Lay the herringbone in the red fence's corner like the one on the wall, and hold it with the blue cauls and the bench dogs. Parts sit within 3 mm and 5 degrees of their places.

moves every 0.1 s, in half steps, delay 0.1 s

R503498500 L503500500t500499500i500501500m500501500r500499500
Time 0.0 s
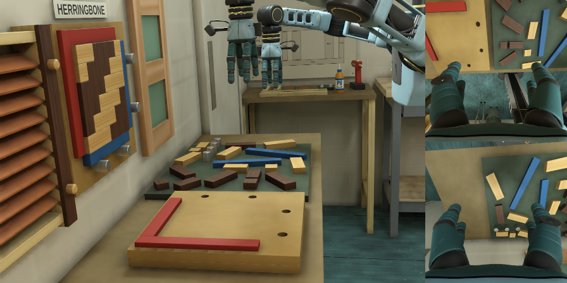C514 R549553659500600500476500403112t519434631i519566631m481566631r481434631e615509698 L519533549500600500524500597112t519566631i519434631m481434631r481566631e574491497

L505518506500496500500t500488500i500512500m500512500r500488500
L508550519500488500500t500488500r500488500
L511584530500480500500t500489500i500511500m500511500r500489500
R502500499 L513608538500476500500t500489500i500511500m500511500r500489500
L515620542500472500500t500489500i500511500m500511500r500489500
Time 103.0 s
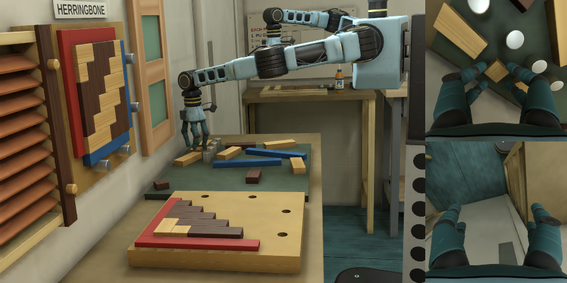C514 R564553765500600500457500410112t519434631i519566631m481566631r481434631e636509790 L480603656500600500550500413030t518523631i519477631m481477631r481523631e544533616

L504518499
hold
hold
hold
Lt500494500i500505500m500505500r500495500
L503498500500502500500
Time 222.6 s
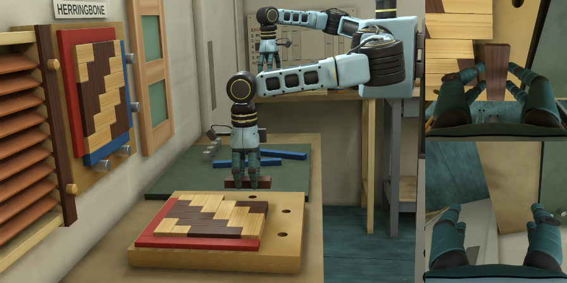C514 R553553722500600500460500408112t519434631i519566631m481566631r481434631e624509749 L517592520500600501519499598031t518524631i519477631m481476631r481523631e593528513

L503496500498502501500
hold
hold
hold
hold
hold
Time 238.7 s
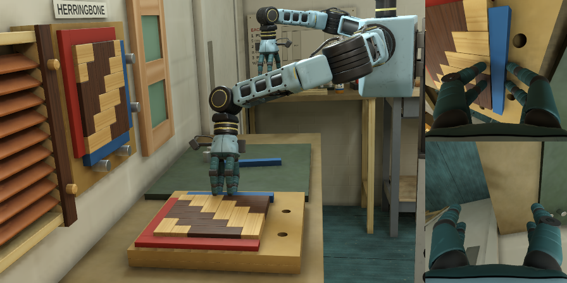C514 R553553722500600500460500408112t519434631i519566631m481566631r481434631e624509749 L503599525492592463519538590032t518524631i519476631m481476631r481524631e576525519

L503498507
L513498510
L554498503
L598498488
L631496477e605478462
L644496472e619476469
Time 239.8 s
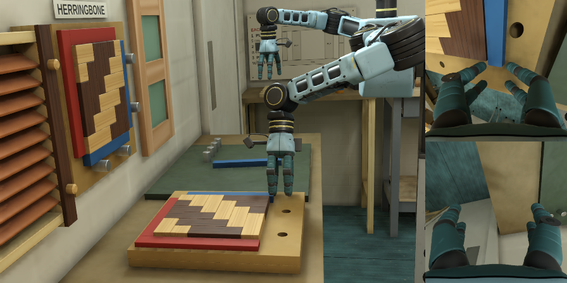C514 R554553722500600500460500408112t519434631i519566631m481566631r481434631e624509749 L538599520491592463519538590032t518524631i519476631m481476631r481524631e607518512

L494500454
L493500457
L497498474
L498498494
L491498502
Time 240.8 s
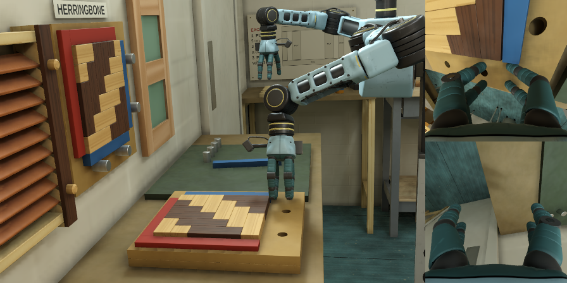C514 R553553722500600500460500408112t519434631i519566631m481566631r481434631e624509749 L535599514492593463520538590032t518524631i519476631m481476631r481524631e606518512

hold
hold
L510498500t500502500i500498500m500499500r500502500
L514492502e513504500
L511470517
L501450543503498500500
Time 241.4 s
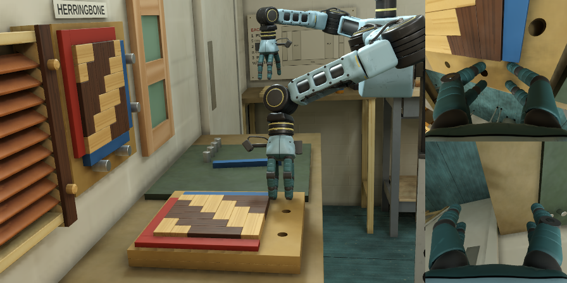C514 R553553722500600500460500408112t519434631i519566631m481566631r481434631e624509749 L536599514492593463520538590034t518525631i519475631m481475631r481525631e607518512

L490454580507496499500
L482474612513496497500
L477494631516494497500
L475502638516494497500
L476504640517494499500
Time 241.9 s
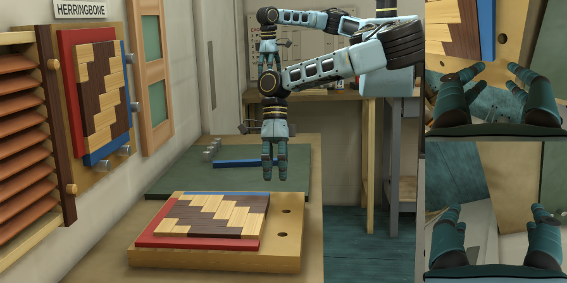C514 R553553722500600500460500408112t519434631i519566631m481566631r481434631e624509749 L533592531493595468518532593035t518526631i519474631m481475631r481526631e601519512

L479504640517494499500
L479504640519494498500
L478502638519494498500
L476502640519494498500
L476504640517494499500
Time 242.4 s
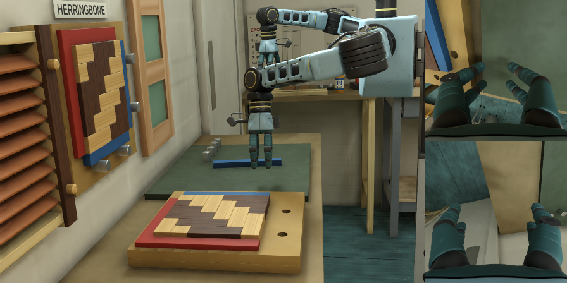C514 R553553722500600500460500408112t519434631i519566631m481566631r481434631e624509749 L528593561496598480513521597035t518526631i519474631m481475631r481526631e581524517

L476504640517494499500
L478504638516494497500e406516568
L478504638517494496500e412510573
L477502634517494499500
L480502622516494497500
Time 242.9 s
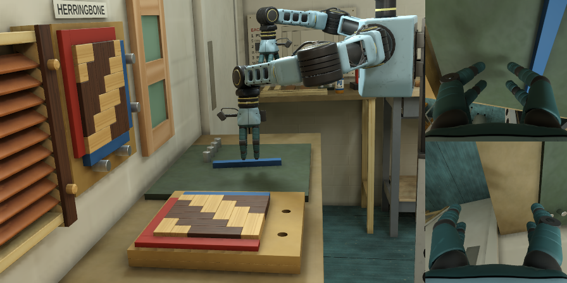C514 R553553722500600500460500408112t519434631i519566631m481566631r481434631e624509749 L522595591499600491509509599035t518526631i519474631m481475631r481526631e561528530

L483502603514496499500
L490502567
L497500531506498501500
hold
L502498499
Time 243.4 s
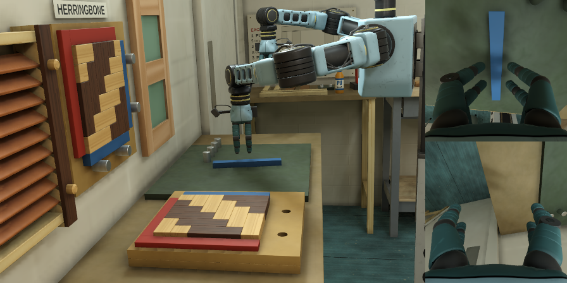C514 R553553722500600500460500408112t519434631i519566631m481566631r481434631e625509749 L519595610501600499507501600035t518526631i519474631m481475631r481526631e550530542

hold
hold
hold
hold
L500500497
hold
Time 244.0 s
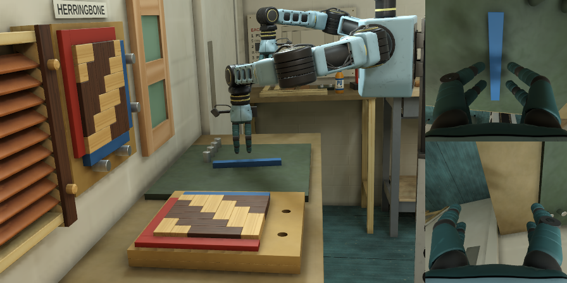C514 R553553722500600500460500408112t519434631i519566631m481566631r481434631e625509749 L519595610500600500506500600035t518526631i519474631m481475631r481526631e550530542

hold
hold
hold
L500526497
L497552497501502502500
L499566496
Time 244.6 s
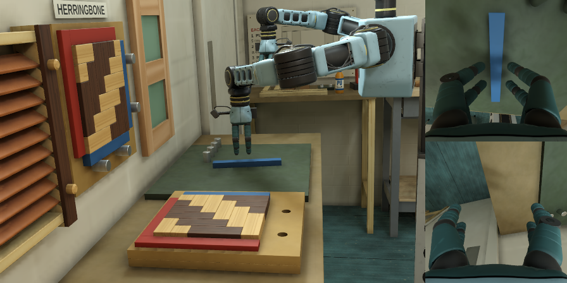C514 R553553722500600500460500408112t519434631i519566631m481566631r481434631e625509749 L518597610500600500506500600035t518526631i519474631m481475631r481526631e551530541

L500558497
L502538499
hold
hold
hold
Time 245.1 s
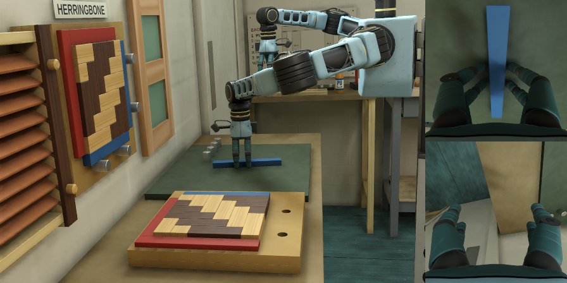C514 R553553722500600500460500408112t519434631i519566631m481566631r481434631e625509749 L518607610500600500507500600035t518526631i519474631m481475631r481526631e550533542

hold
Lt500495500i500505500m500505500r500496500
hold
L503498500500498500500t500495500i500505500r500496500
Lt500495500i500505500m500505500r500496500
Lr500496500
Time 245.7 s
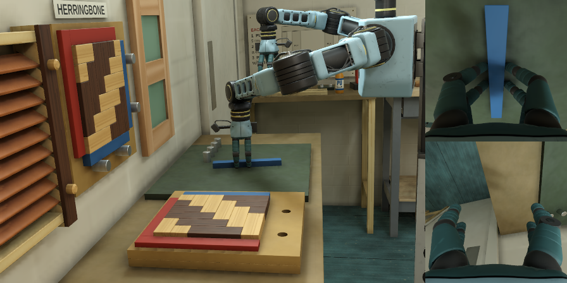C514 R553553722500600500460500408112t519434631i519566631m481566631r481434631e625509749 L518607610500600500506500600025t518521631i519479631m481479631r481522631e550533542

L502492499t500499500i500501500m500501500r500499500
L502462499500496500500t500496498i500506498m500505498r500496499
L502426493500492500500t500493497i500511496m500510496r500491497
L506398475500482500500t500491497i500514495m500513496r500488496
L509388447500470500500m500512496
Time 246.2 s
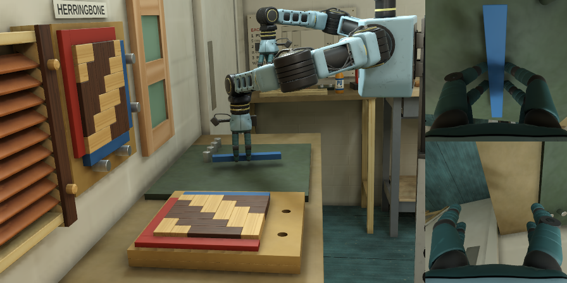C514 R553553722500600500460500408112t519434631i519566631m481566631r481434631e625509749 L518600609500600500503500600022t518519631i519481631m481482630r481520630e551532541

L512396419500462500500
L513408395500460500500
L514420383499460498500
L516424379499460498500
L515426378499458498500
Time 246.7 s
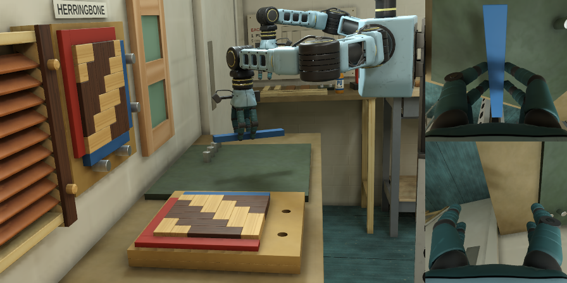C514 R553553722500600500460500408112t519434631i519566631m481566631r481434631e625509749 L520579590499600501477499597021t518518631i519481631m481482631r481520630e562525528

L516430377499458498500
L517440371499458498500
L519452367499458498500
L518466363499458498500e583502466
L518480360499458498500e577506474
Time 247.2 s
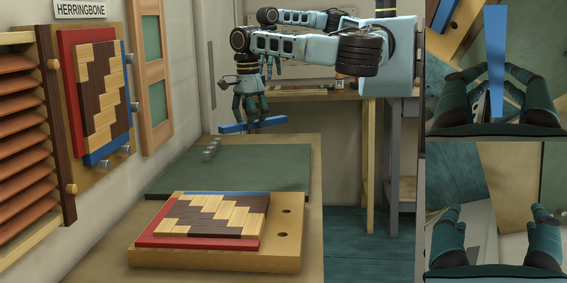C514 R553553722500600500460500408112t519434631i519566631m481566631r481434631e624509749 L523567563500600501449499586021t518518631i519481631m481482631r481520630e581523517

L518496360499460498500e576508480
L520510358497460500500e573504485
L518522360497460500500e565502489
L518530360497458500500e558502492
L518538363497458500500e546502494
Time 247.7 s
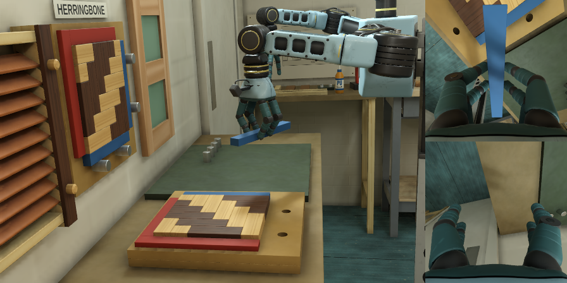C514 R553553722500600500460500408112t519434631i519566631m481566631r481434631e624509749 L526567534500600501426499567021t518518631i519481631m481482631r481520630e598524512

L518544365497458500500e537502496
L517550368498458501500e529500497
L519556370498458501500e516500497
L519562370498458501500e507502499
L518564375497460500500e494504499
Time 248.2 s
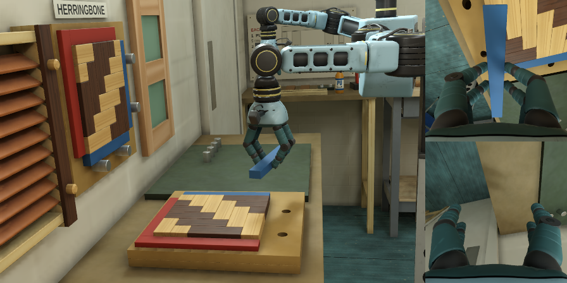C514 R553553722500600500460500408112t519434631i519566631m481566631r481434631e624509749 L529578506500600501409499541021t518518631i519481631m481482631r481520630e606524512

Re497502500 L515558388497464500500e487508500
L515550406496470501500
L510538438496480501500
L508530468
L505520491
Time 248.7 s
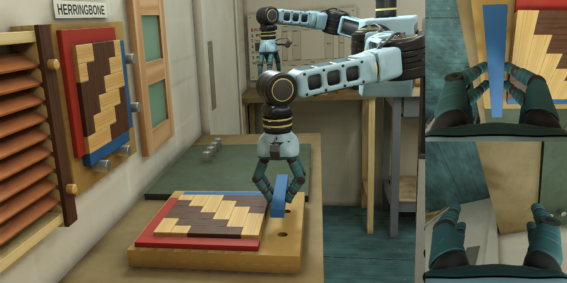C514 R553553722500600500460500408112t519434631i519566631m481566631r481434631e624509749 L532589486500600501402500520021t518518631i519481631m481482631r481520630e603525512

L504512499
L503506500
hold
hold
hold
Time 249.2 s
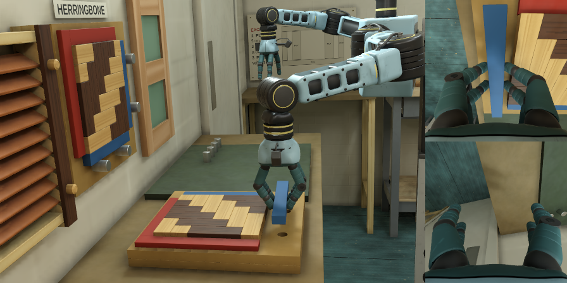C514 R553553722500600500460500408112t519434631i519566631m481566631r481434631e624509749 L532592485500600500402500520021t518518631i519481631m481482631r481520630e603525512

hold
hold
L504496502
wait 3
L503522503501502502500
L502544506503506500500
L502556506
L503550503
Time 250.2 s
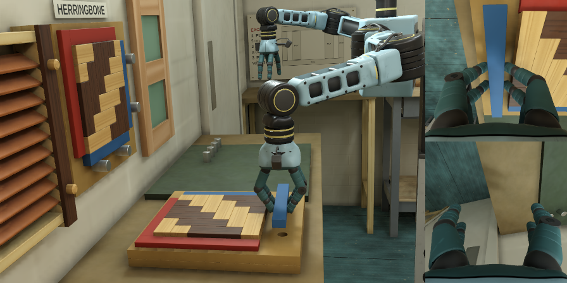C514 R553553722500600500460500408112t519434631i519566631m481566631r481434631e624509749 L532595485500600500402500521021t518518631i519481631m481482631r481520630e603526512

L503532500
hold
hold
L503498500498500501500
hold
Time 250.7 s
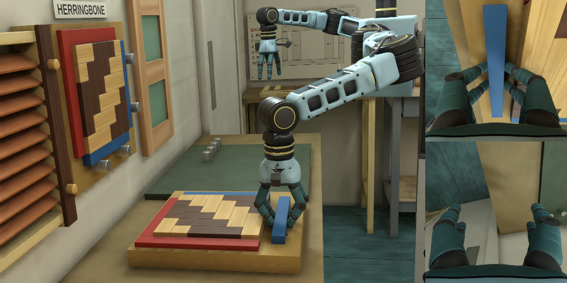C514 R553553722500600500460500408112t519434631i519566631m481566631r481434631e624509749 L532602486500600501402500522021t518518631i519481631m481482631r481520630e601526512

hold
Lt500496499i500507498m500506498r500494498
Lt500499500i500499500m500499500r500501500
Lt500502500i500498500m500498500r500502500
L504498502501500504500t500504500i500496500m500496500r500504500
L504494502503500516500e533510499
L504490502504500527500r500502500
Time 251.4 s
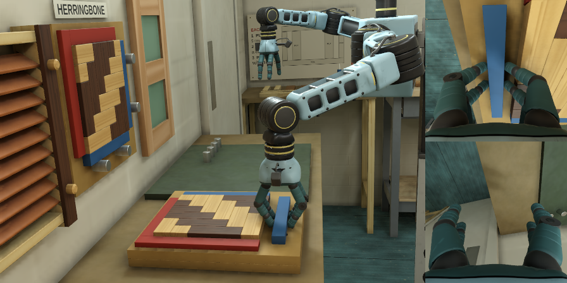C514 R553553722500600500460500408112t519434631i519566631m481566631r481434631e624509749 L532602486499600500402499522026t518521631i519479631m481480631r481522631e601526512

L506488501507500538500t500502500r500500501
L508488501508500542500i500499500m500498500
L507488499508500542500r500500501
L504490502507500541500r500501500
L491492502505500529500
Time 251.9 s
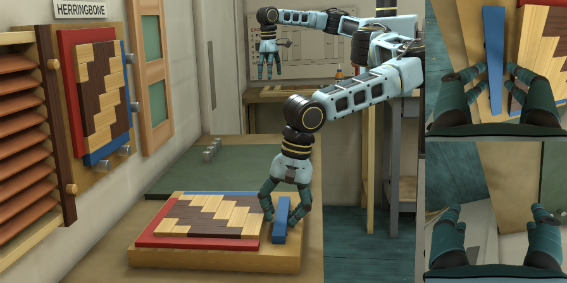C514 R554553722500600500460500408112t519434631i519566631m481566631r481434631e624509749 L532600486475597505406474522032t518524631i519476631m481476631r481523631e615530513

L478496505
L468496505e480510498
L471498505
L483498504
hold
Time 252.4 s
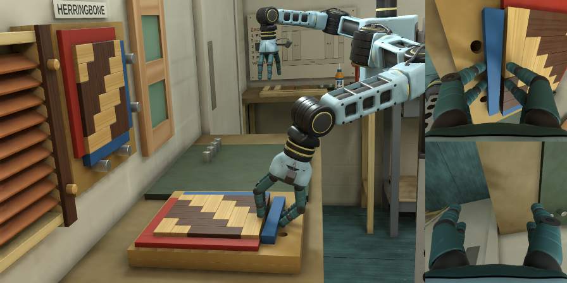C514 R553553722500600500460500408112t519434631i519566631m481566631r481434631e624510749 L527599486463593507410462521032t518524631i519476631m481476631r481524631e616533513

hold
L503498503
hold
L501498502
hold
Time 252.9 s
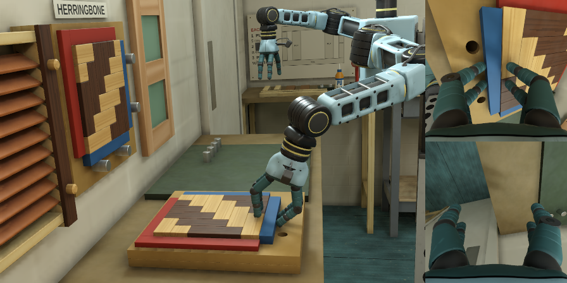C514 R553553722500600500460500408112t519434631i519566631m481566631r481434631e624510749 L526599487463593507410462521032t518524631i519476631m481476631r481524631e615533513

Lt500502500i500498500m500498500r500502500
L510498500
L514492502
L511470517
L500448538
L489450576500500497500e510482500
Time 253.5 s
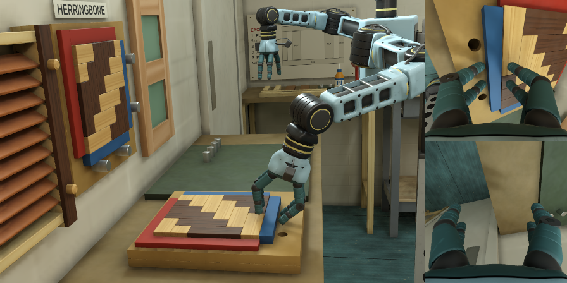C514 R553553722500600500460500408112t519434631i519566631m481566631r481434631e624510749 L527597488463593507410462521036t518526631i519474631m481474631r481526631e617532513

L480466606499500493500e499482498
L475484628500500490500e485486497
L474492634500500490500
L474496634500500490500
L475496635501500492500
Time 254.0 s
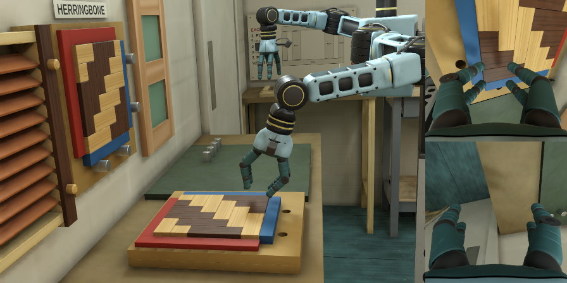C514 R553553722500600500460500408112t519434631i519566631m481566631r481434631e624509749 L522591511468595506408467521036t518526631i519474631m481474631r481526631e617528513

L475496635501500492500e445492495
L474496637499500493500e432500498
L474496637498500491500
L474496637500500490500
L475496635500500490500
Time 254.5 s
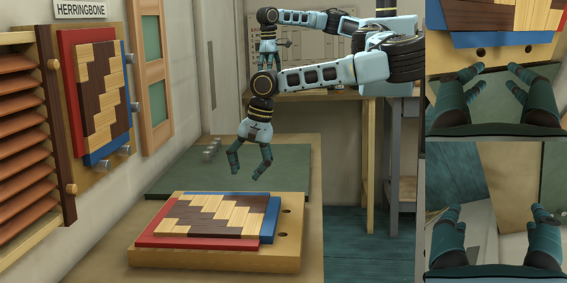C514 R553553722500600500460500408112t519434631i519566631m481566631r481434631e624509749 L517591540474596504406474521036t518526631i519474631m481474631r481526631e604526512

L474496634501500492500
L475496635499500493500
L475496635498500491500
L475496635498500491500
L474496634500500490500
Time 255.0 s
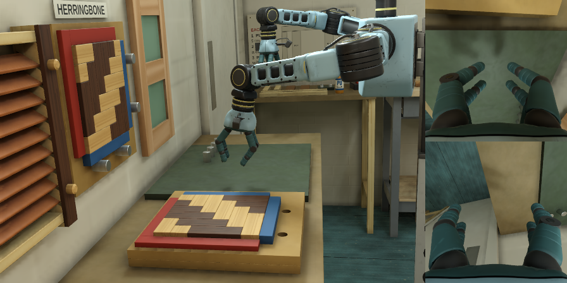C514 R553553722500600500460500408112t519434631i519566631m481566631r481434631e624509749 L511590568481598503404481521036t518526631i519474631m481474631r481526631e582525517

L475494635501500492500
L475494635501500492500
L475494635499500493500e397496593
L475496635499500493500e405492602
L474496634499500493500
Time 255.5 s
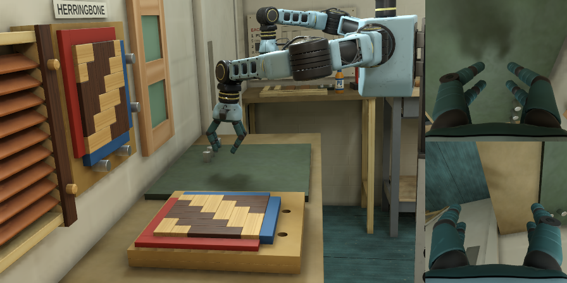C514 R553553722500600500460500408112t519434631i519566631m481566631r481434631e624509749 L505590597488599502403488521036t518526631i519474631m481474631r481526631e558525532

L474496634499498493500
L474496634499498493500
L475496635499500493500
L474494634501500492500
L476496630499500493500
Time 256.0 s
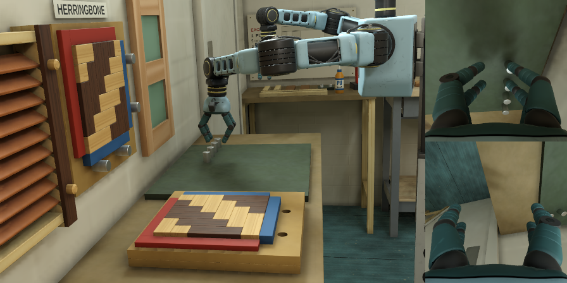C514 R553553722500600500460500408112t519434631i519566631m481566631r481434631e624509749 L499589626495600501402495520036t518526631i519474631m481474631r481526631e542524558

L479496617499500493500
L482498599501500494500
L489504563
L495512529
L498514504
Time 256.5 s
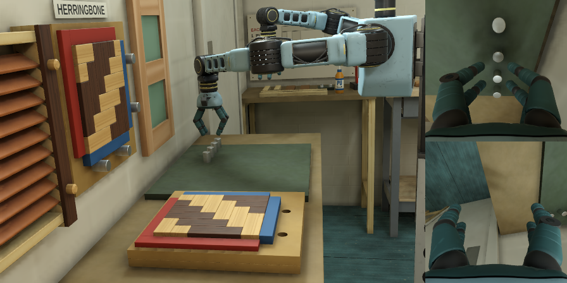C514 R553553723500600500460500408112t519434631i519566631m481566631r481434631e625509749 L495589648500600500402500520036t518526631i519474631m481474631r481526631e538526584

L499512496
L499508496
hold
hold
hold
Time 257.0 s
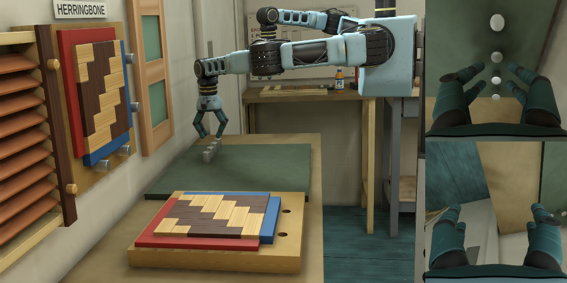C514 R553553722500600500460500408112t519434631i519566631m481566631r481434631e625509749 L494592648500600501402500520036t518526631i519474631m481474631r481526631e538527585

L503498497
hold
L502512496
L501536494497500500500
L499554496
L500558497
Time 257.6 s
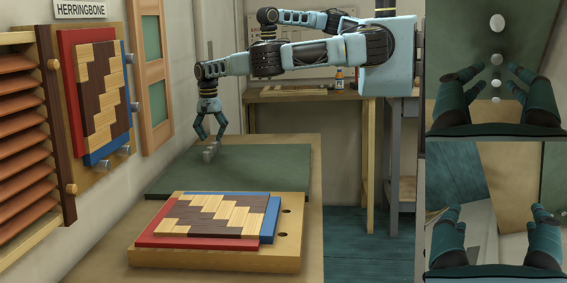C514 R554553722500600500460500408112t519434631i519566631m481566631r481434631e625509749 L494595648500600500402500520036t518526631i519474631m481474631r481526631e538528585

L502544499
hold
hold
hold
hold
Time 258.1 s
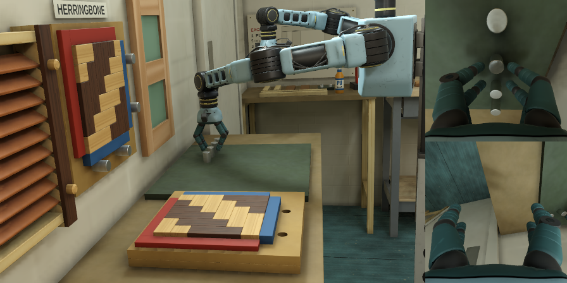C514 R554553722500600500460500408112t519434631i519566631m481566631r481434631e625509749 L494602647500600499402500520036t518526631i519474631m481474631r481526631e539532587

hold
hold
L502500496
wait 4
Lt500489500i500512500m500511500r500488500
hold
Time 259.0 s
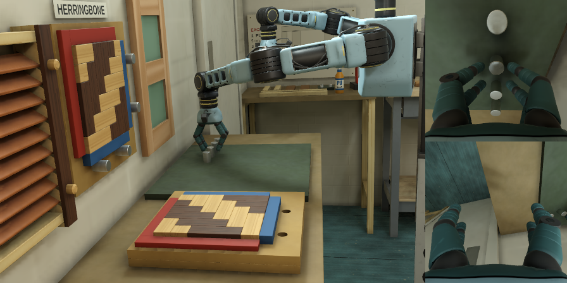C514 R553553722500600500460500408112t519434631i519566631m481566631r481434631e625509749 L494602647500600499402500520035t518525631i519474631m481474631r481526631e539532587

Lt500499500i500502500m500502500r500497500
Lt500497499i500505498m500505499r500495498
Lt500494497i500511496m500508497r500491496
Lt500492497i500513495m500511496r500489495
L502480499t500491497i500513495m500510496r500490496
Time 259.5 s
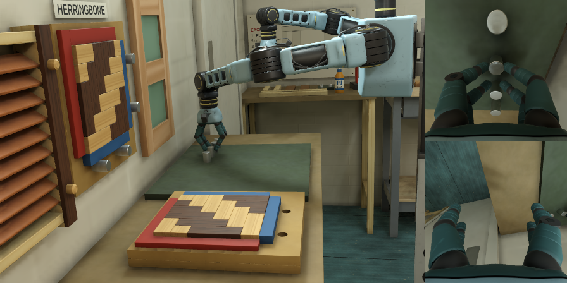C514 R553553722500600500460500408112t519434631i519566631m481566631r481434631e625509749 L494603647500600499402500520021t518518631i519482631m481486629r481513629e539532587

L503446497m500506498r500494498
L502416483i500513496r500497500
L502404458r500499500
L500422423
L500452392
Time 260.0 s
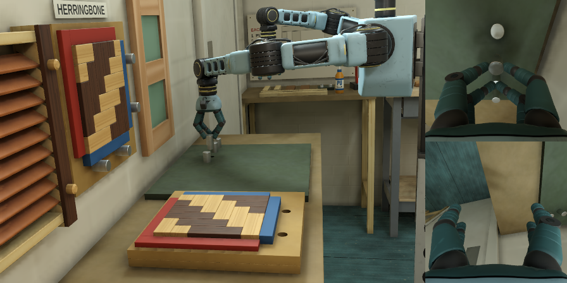C514 R554553722500600500460500408112t519434631i519566631m481566631r481434631e625509749 L494590644500600499402500520020t518518630i519482631m481492627r481507627e538527583

L499480370e512486393
L498494363e522492390
L498500360e527496393
L500502359e534500398
L499500362e539500407
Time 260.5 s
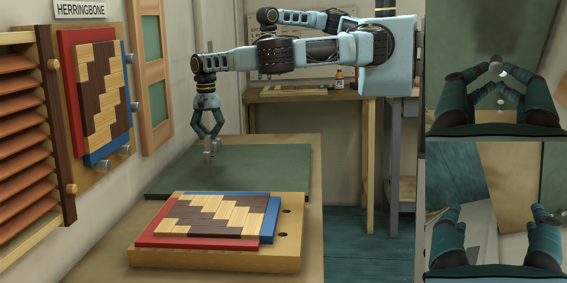C514 R553553722500600500460500408112t519434631i519566631m481566631r481434631e625509749 L493586617499600500402499520020t518518630i519482631m481492627r481507627e541524560

L499500362500500500500e541502413
L498498363e545502422
L499498362e546502427
L499498365e545502435
L501498364e546502442
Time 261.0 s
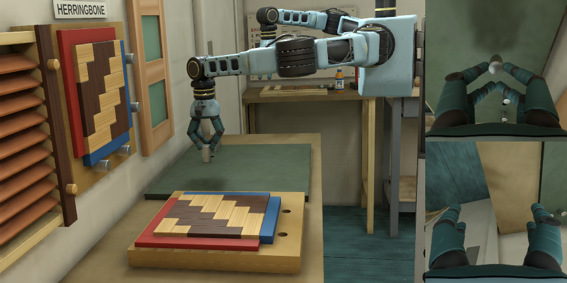C514 R553553722500600500460500408112t519434631i519566631m481566631r481434631e625509749 L492586587499600501402499520020t518518630i519482631m481492627r481507627e551524540

L499500365e544502449
L499498365e543502458
L499500365e537502463
L499498365
L501502373
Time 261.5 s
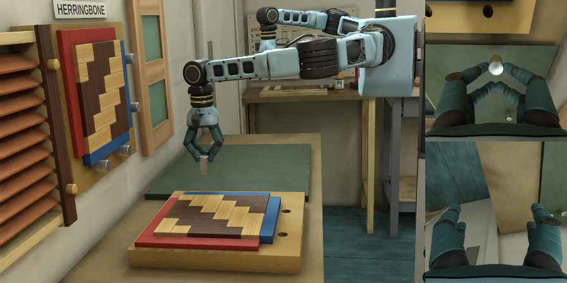C514 R553553722500600500460500408112t519434631i519566631m481566631r481434631e624509749 L491586558500600501402500520020t518518630i519482631m481492627r481507627e562524529

L502506391
L501512422
L502516458
L500516484
L502514499
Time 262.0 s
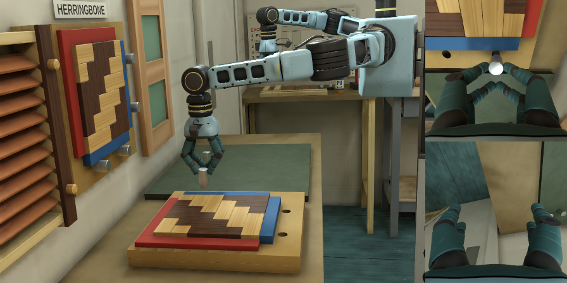C514 R553553722500600500460500408112t519434631i519566631m481566631r481434631e624509749 L491589539500600500402500520020t518518630i519482631m481492627r481507627e566525525

hold
L504502502
hold
hold
hold
hold
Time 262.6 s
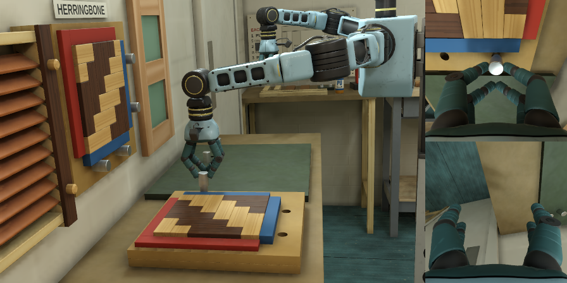C514 R553553722500600500460500408112t519434631i519566631m481566631r481434631e624509749 L491590539500600500402500520020t518518630i519482631m481492627r481507627e566525525

hold
L503498503
hold
L504496505
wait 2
L503498500
hold
L503500500
L503506500
